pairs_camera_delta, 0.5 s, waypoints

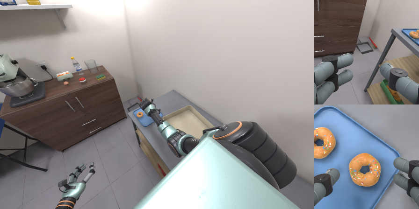R -31 60 908, 18 25 95, 97 10 -21, 69, tips 0 -44 146, 12 42 147, -12 43 147. L -380 337 568, -9 -42 90, 96 -27 -2, 34, tips 0 26 146, 12 -25 147, -12 -25 146. Base. Head -38 45. Camera 770, 0 -70 -71

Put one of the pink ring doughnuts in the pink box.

R: position x=+3 y=+31 z=+51 rotation rx=+0.0 ry=+0.3 rz=-0.3 grip=+1 thumb thumb_x=+0 thumb_y=+0 thumb_z=+0 index index_x=+0 index_y=+0 index_z=+0 middle middle_x=+0 middle_y=+0 middle_z=+0 | L: position x=+0 y=+0 z=+0 grip=-1 thumb thumb_x=+0 thumb_y=+0 thumb_z=+0 index index_x=+0 index_y=+0 index_z=+0 middle middle_x=+0 middle_y=+0 middle_z=+0 | head pan=+0.1 tilt=+0.0
